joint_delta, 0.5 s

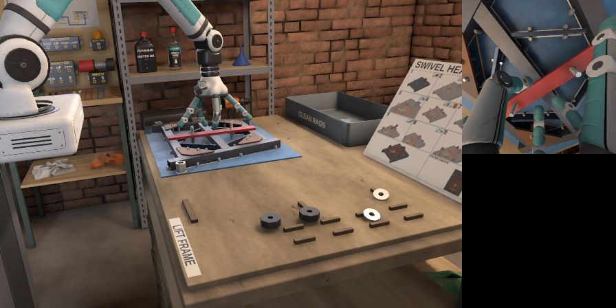R joints -27 35 100 -3 47 -61, 544 239 78, -2 -5 -100, 0 100 -5, 44, tips 0 -29 147, 110 -35 132, 18 24 147, -18 24 147, -112 -36 130. Torso joints 694. Base. Camera 256 -935 394, 27 91 -33, 95 -30 -4

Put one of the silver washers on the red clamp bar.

R612460548511457478499t500500500i504498496m500500500r500500500l500500500 B500500500
